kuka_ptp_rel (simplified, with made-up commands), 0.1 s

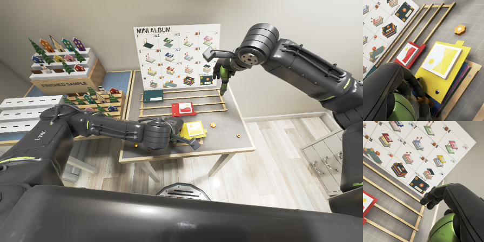R joints 80 37 -69 111 55 -88 58, 509 -106 195, -1 -1 -100, 99 16 -1, 74, tips 15 2 124, 24 92 125, 7 92 125, -10 40 66, -21 39 59. L joints 60 33 -89 135 24 -93 83, 347 47 38, 0 0 -100, -97 23 0, 3, tips 17 -34 106, 18 -58 108, 6 -45 62, -10 -42 56, -22 -42 51. Torso joints 391. Base. Head 5 57. Camera 93 6 547, 55 5 -84, 9 -100 0

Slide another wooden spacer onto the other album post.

R: GRIP(74.2)
L: GRIP(0.5)
L: SET_thumb({thumb_x -1.0, thumb_y 3.9, thumb_z 1.4})
L: SET_index({index_x -0.9, index_y -2.8, index_z 1.8})
